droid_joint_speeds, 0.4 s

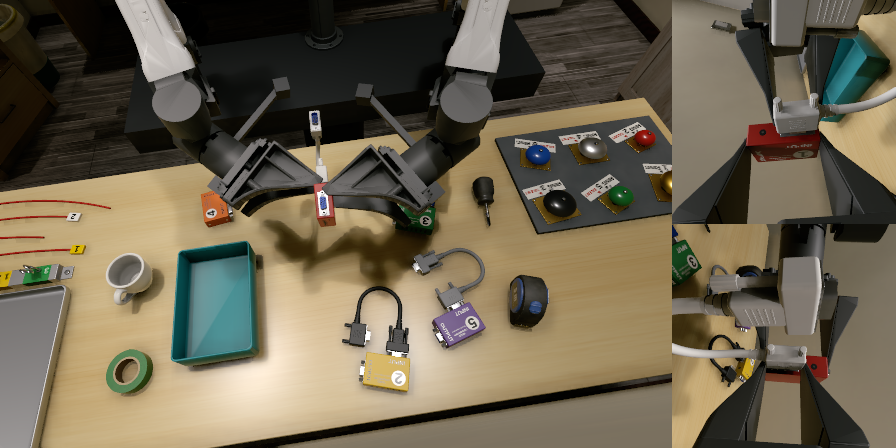R joints 16 11 142 -48 60 98, 441 -63 185, 67 71 -22, 33 -3 94, 33. L joints 25 28 118 -43 54 98, 468 -42 190, 46 -87 -18, -32 2 -95, 64. Camera 746 -53 609, -48 2 -87, 14 99 -6

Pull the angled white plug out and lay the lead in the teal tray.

[0.20, -0.11, 0.04, -0.09, -0.70, 0.00, 0.70, -0.28, 0.14, 0.00, 0.07, 0.79, 0.00, 0.28]
